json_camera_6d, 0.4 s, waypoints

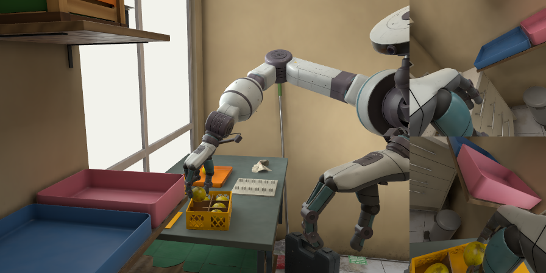R -22 191 1338, 0 98 18, -79 12 -61, 28, tips 21 25 153, 22 92 154, 9 55 78. L 226 173 658, -18 97 15, 97 15 21, 59, tips 21 -18 154, 34 -97 155, 9 -98 155. Base. Camera 574, -2 -98 -19
{"right": {"position": [-0.022, 0.191, 1.338], "rotation": [0.619, 0.140, -0.773, -0.785, 0.115, -0.608], "gripper": 0.028, "thumb": [0.021, 0.025, 0.153], "index": [0.022, 0.092, 0.154], "middle": [0.009, 0.055, 0.078]}, "left": {"position": [0.226, 0.173, 0.658], "rotation": [-0.185, -0.181, 0.966, 0.966, 0.149, 0.212], "gripper": 0.059, "thumb": [0.021, -0.018, 0.154], "index": [0.034, -0.097, 0.155], "middle": [0.009, -0.098, 0.155]}, "base": [0.000, 0.000, 0.000]}

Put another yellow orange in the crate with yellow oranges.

{"right": {"position": [-0.022, 0.203, 1.337], "rotation": [0.619, 0.138, -0.773, -0.785, 0.109, -0.609], "gripper": 0.013, "thumb": [0.022, 0.039, 0.151], "index": [0.023, 0.079, 0.152], "middle": [0.009, 0.056, 0.078]}, "left": {"position": [0.227, 0.172, 0.659], "rotation": [-0.184, -0.181, 0.966, 0.966, 0.151, 0.212], "gripper": 0.060, "thumb": [0.021, -0.018, 0.154], "index": [0.034, -0.098, 0.155], "middle": [0.009, -0.098, 0.155]}, "base": [0.000, 0.000, 0.000]}
